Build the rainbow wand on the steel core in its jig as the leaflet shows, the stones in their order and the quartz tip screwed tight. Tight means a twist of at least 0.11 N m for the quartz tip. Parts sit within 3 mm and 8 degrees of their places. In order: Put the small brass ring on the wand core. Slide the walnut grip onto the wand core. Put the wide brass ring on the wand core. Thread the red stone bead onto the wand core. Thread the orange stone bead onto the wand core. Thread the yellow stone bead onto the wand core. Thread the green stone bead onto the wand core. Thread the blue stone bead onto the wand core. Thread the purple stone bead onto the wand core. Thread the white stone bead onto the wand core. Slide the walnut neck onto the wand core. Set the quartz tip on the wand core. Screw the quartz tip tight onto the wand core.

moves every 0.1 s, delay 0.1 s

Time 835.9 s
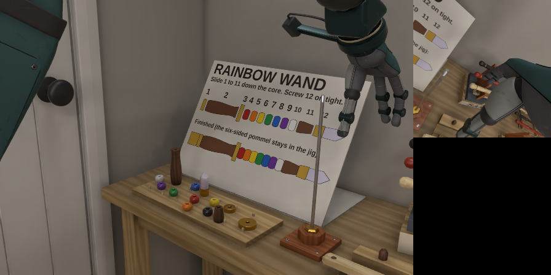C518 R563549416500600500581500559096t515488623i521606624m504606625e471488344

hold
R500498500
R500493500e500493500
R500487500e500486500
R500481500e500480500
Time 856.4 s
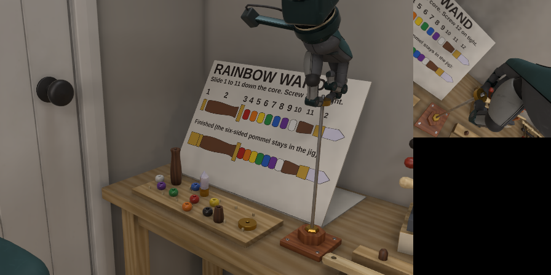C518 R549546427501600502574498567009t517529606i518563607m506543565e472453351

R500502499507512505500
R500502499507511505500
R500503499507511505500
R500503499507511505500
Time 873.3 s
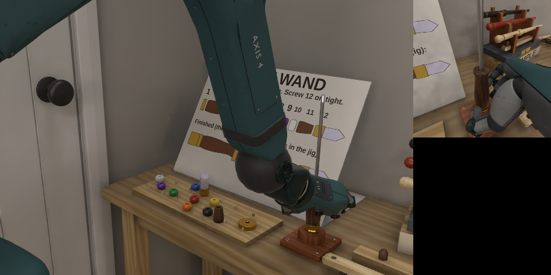C518 R548594429499575566600500501028t516518606i517576608m506544570e492477367

R500473489500502500500m500499503
R500460492
R500450497
R500445500
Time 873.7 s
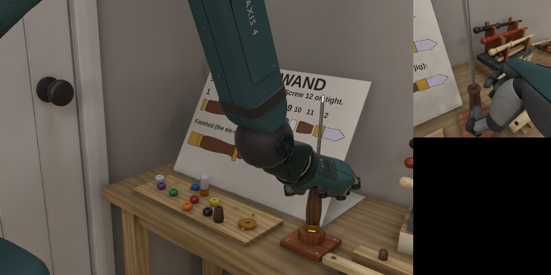C518 R548581425501575566600500499026t516518606i516576608m506543574e488469362

R500444500
R500443500
R500443500
R500442501499499500500
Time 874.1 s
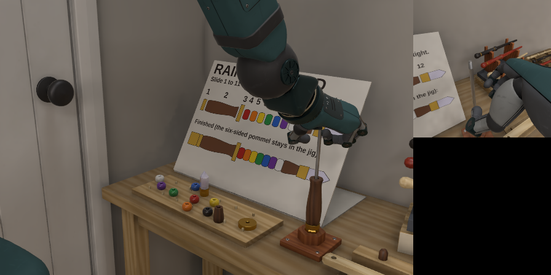C518 R548557425501575566600500499026t516518606i516576608m506543574e476456352

R493447505498497500500
R482456511497494500500
R470475518497491500500
R462499523496489500500
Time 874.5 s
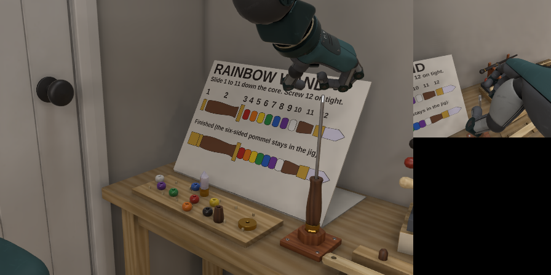C518 R544537428497577563600500504026t516518606i516576608m506543574e465448343

R465524522496490500500
R475543516497492499500
R485553509497494499500
R490557505497496499500
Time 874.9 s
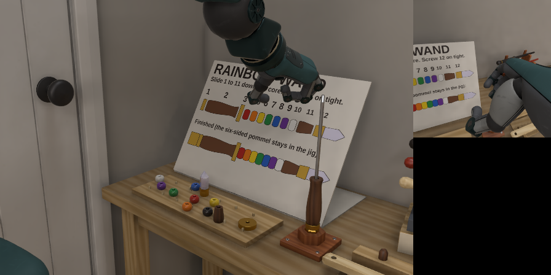C518 R531549435490581558599500517026t516518606i516576608m506543574e464449347

R493557503497497500500
R494557502497497500500
R494557502497496499500
R493557502497496499500
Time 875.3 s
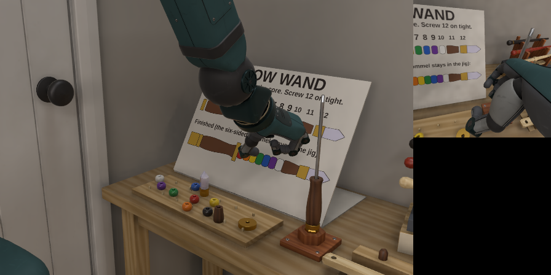C518 R528573436488583554597500522026t516518606i516576608m506543574e473457359

R491553503497496499500
R488547504497496499500
R485538505498495499500
R483530506498495499500
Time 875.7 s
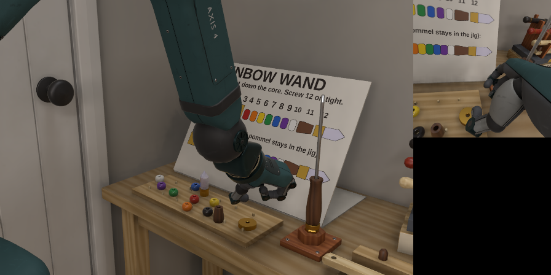C518 R524594437485586549596500529026t516518606i516576608m506543574e481470370

R485521506499496500500
R489512504
R494505503500499500500
hold
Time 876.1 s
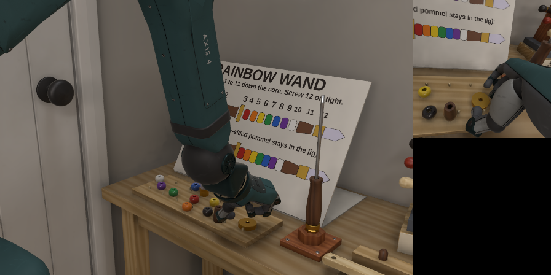C518 R519602439483587547594500533026t516518606i516576608m506543574e482476376

R499500500
hold
hold
R504505501
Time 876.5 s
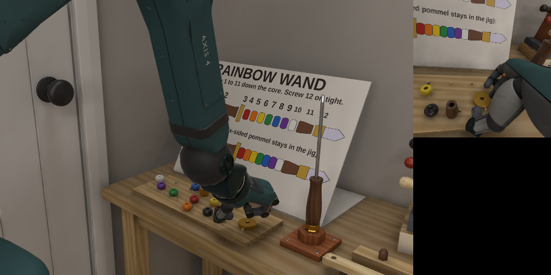C518 R518602439483587547594500534026t516518606i516576608m506543574e481476376

R507511502500501500500
R506513502
R503511501
R502507500
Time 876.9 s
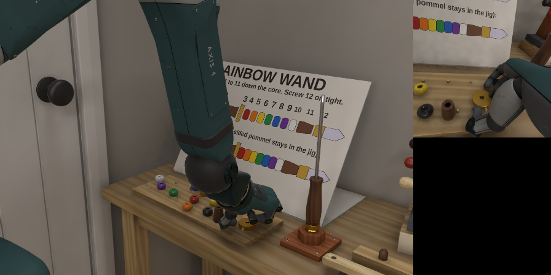C518 R520606440484587547594500533026t516518606i516576608m506543574e483480378

R501505500
R500503500
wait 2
Rt500505500i500495500
hold
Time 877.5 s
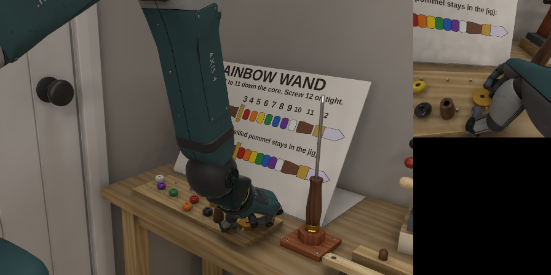C518 R520607440484587547595500533026t516518606i516575607m506543574e484481378

R500502500
Ri501495500
Rt500502500i501495500
Rt499499500
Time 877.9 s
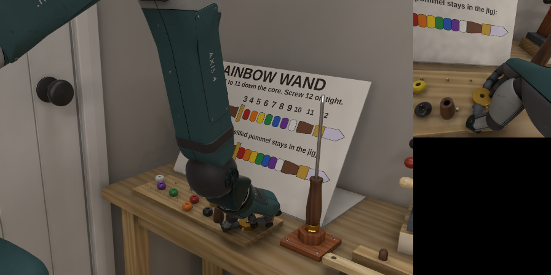C518 R520607440484587547595500533020t517522606i517570607m506543574e484481378

Ri500500499
Rt499502500i500498499m500500497
hold
Rt500504499i501496499m500500497
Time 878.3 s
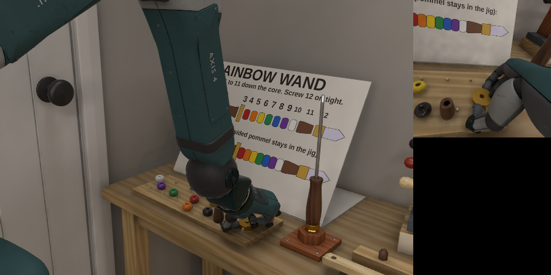C518 R520608440484587547595500533019t517521606i517568607m506543573e484481378

R500499500t500504499i501495499m500500497
R501495500m500500497
R501488500t499502500m500500497
R501481499t499500500i500497499m500500497
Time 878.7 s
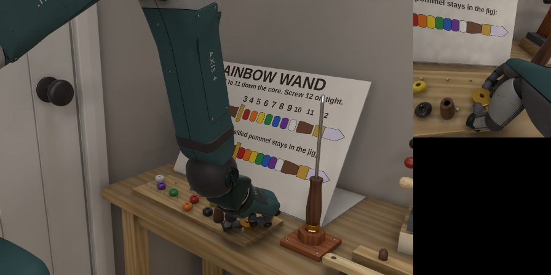C518 R521607440484587547595500533017t517524606i518568608m506543569e484481378

R502471499m500501498
R506460498500501500500
R508452496500502500500t500502499i500496499
R510449496500502500500t501502499
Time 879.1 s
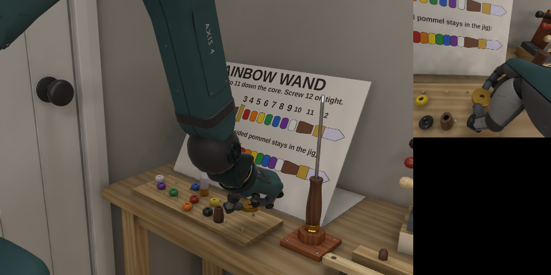C518 R522595440484587547595500532018t517523607i517568608m506544566e480472373

R510448496500502500500t501503499m500500499
R511447496500502500500i501495498
R511447495500502500500m500500498
R511446496500502500500m500501498
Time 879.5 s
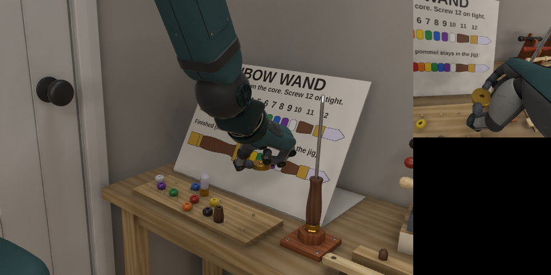C518 R526574438486586548596500529017t517524606i517568608m506544565e474459361

R510446496500502500500
R510447496500502500500
R513450494499503500500
R518454493499504500500
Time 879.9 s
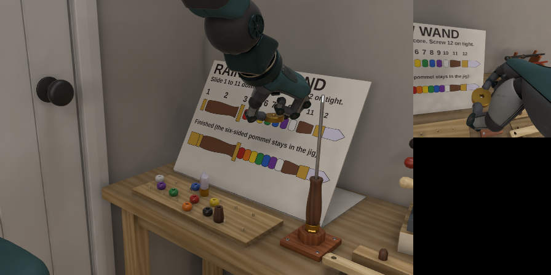C518 R531549436488586549597499525018t517524607i517568608m506545564e464449348

R523466491500505500500
R527482489500505500500
R528496488500505500500
R526505489500505500500
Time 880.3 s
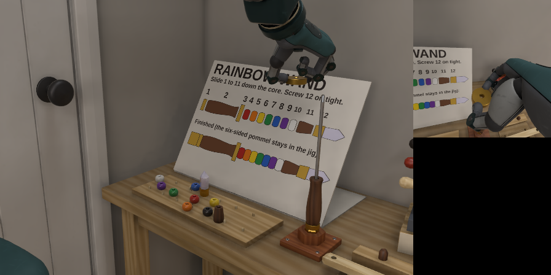C518 R539537432490587549598500520018t517524607i517568608m506545564e464448344

R520508491500504500500
R513506494
R507503496
hold
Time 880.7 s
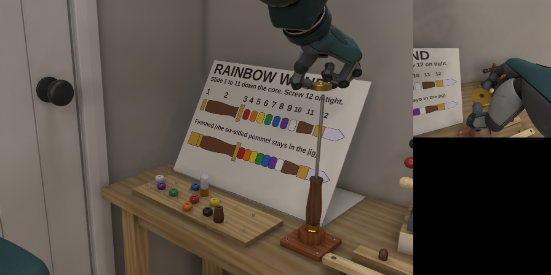C518 R547539429493587550599500515018t517524607i517568608m506545564e467449346

R501500499500500500500
hold
hold
R500501500
R500503499
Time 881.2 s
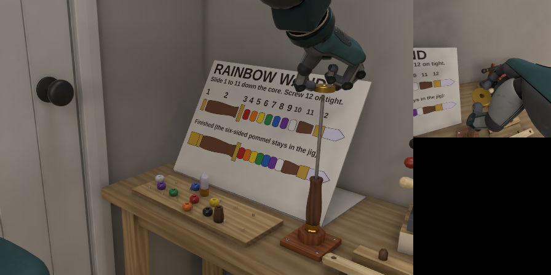C518 R548540429493587549599500514018t517524607i517568608m506545564e468450346

R500506499
R500507500
R500505500
hold
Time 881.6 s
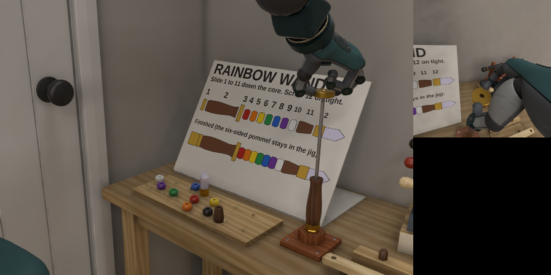C518 R548542428493587549599500514018t517524607i517568608m506545564e469450346

hold
R500500500
R500502500
R500509500
R500519500
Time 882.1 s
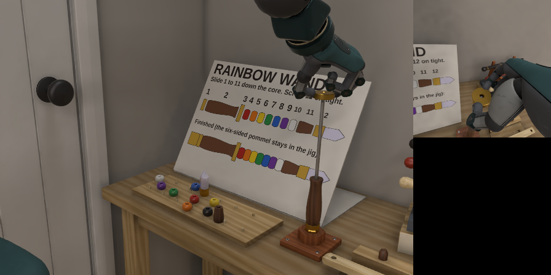C518 R548543428493587549599500514018t517524607i517568608m506545564e469450346

R500530500
R500538500
R500542500
R500542500
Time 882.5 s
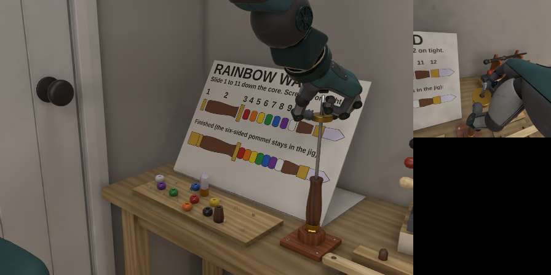C518 R548554429493587549599500514018t517524607i517568608m506545564e473454351

R500540499
R500537499
R500529499
R500520499
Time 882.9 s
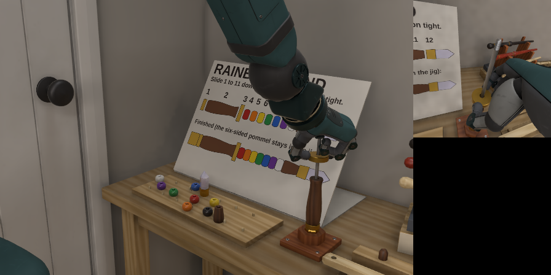C518 R548571429493587549599500514018t517524607i517568608m506545564e481461357

R500512499
R500507500
R501503500
hold
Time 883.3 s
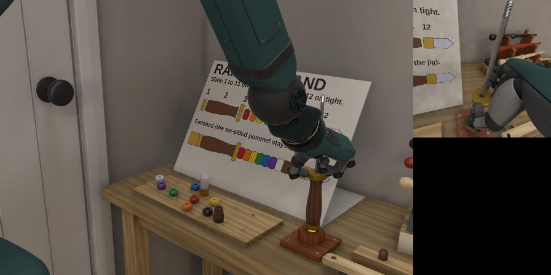C518 R548577428493587549599500514018t517524607i517568608m506545564e483464359

hold
hold
R500500500t500502500i501496500m500500499
Rt501498507i499504509m500499501
Rt500485516i498520517m500499505
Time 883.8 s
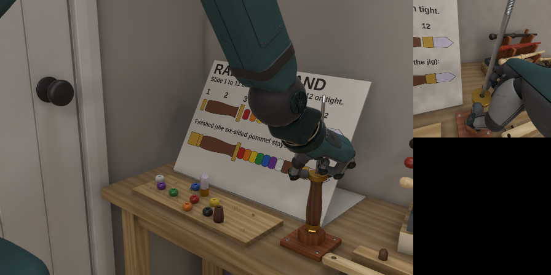C518 R548578428493587549599500514018t517524607i517568608m506545563e484464360

Rt496475517i497531515m500498507
Rt497471510i499528507m500499509
Rt500478502m500500506
Rt500489498i501507498m500500504
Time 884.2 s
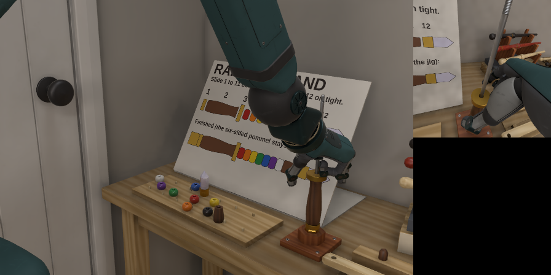C518 R548578428493587549599500514055t515500625i514598626m506543570e484464360

Rt500494498
hold
R500497498t499511501i500490501
R501489492500501500500t500517501i500487501
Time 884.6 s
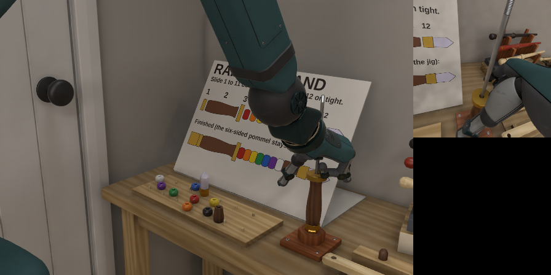C518 R548578428493587549599500514070t516488623i515604624m506543574e484464360

R501477489500502500500t500516501i500488500
R501464492t500512500i500490500
R501454496t500513500i500489500
R500447499t500514500i500488500
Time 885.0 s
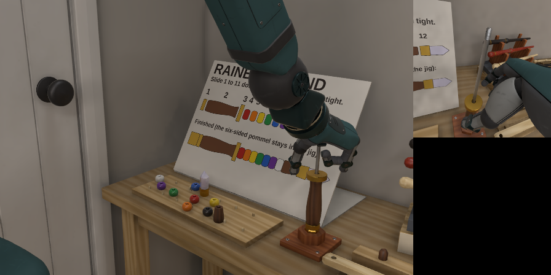C518 R549569425494587550599500512045t515506624i515589625m506543574e480459355

R500444500t500512500i500489500
R500444501t500509500i500488500
R495450505500499500500t500498500i500498500
R482462516500496500500t500503499i500494499m500500499
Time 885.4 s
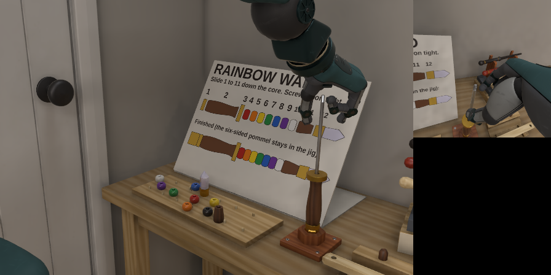C518 R549546425494587550599500512023t515520624i515574626m506543574e470451346

R470479526500493500500t500503500i500497500m500501500
R463501531500491500500t500504500
R462520530500491500500t500503500m500500501
R465533527500492500500t500503499i500496499m499500500
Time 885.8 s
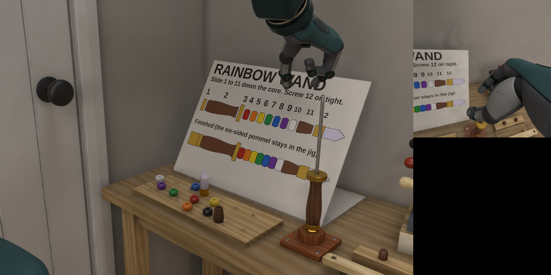C518 R538537433490587549598500521019t515523624i515570626m506544574e463448345

R468540523500493500500t500501500i500499500
R469544520500493500500
R470545519500493500500
R471545518500494500500m501500500
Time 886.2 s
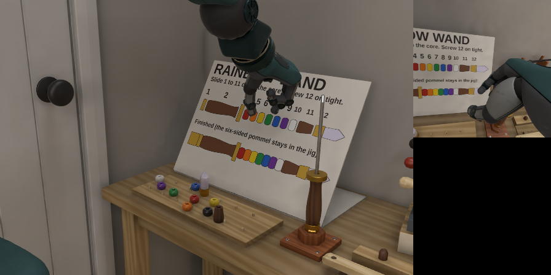C518 R525552443485587547595500532016t515525624i516568626m506544574e465452353

R472545518500494501500
R471545518500494500500
R471545519501494500500
R471544519501494500500
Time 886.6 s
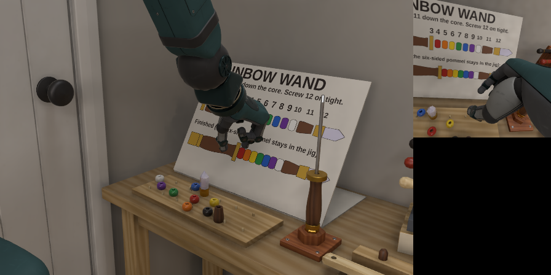C518 R513572450480587545591500540017t515524624i516569626m507544574e469459365

R471541518500494500500
R472536517500494500500
R475530515500494500500
R478524514500495500500
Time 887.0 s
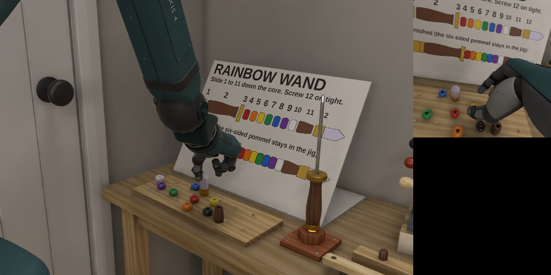C518 R502589458476587544587500549017t515524624i516569626m507544574e469470377

R482518511500496500500
R488510507
R493505504501499500500
hold
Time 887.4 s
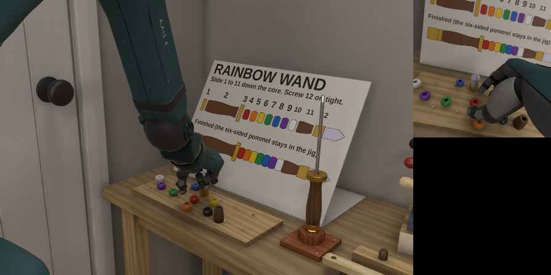C518 R494597462473587542584500554017t515524624i516569626m507544574e468476383

R499501500500500500500
R500500500
hold
R502502501
R505507503
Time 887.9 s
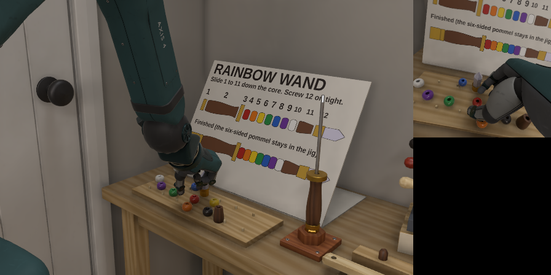C518 R494597463473587542584500554017t515524624i516569626m507544574e468476384

R506511504500501500500
R505512503
R503510500
R501506500
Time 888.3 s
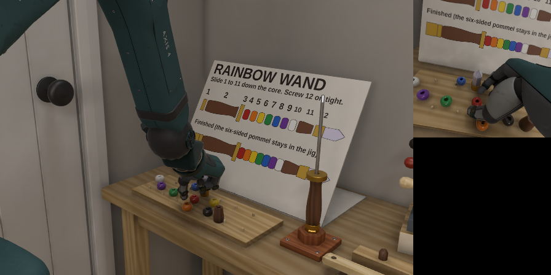C518 R495601464473587542585500553017t515524624i516569626m507544574e469480386

R500504500
R500502500
hold
hold
